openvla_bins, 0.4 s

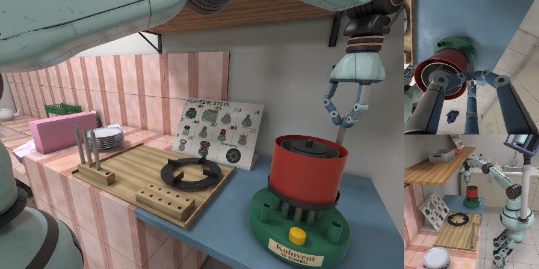R 341 -34 455, -1 95 32, 78 21 -59, 9, tips 0 -11 146, 11 7 146, -11 7 146. Base. Camera 406, 1 -95 -32

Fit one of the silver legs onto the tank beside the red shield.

129 134 129 128 128 128 0 128 128 128 128 128 128 128 128 128 128 128 128
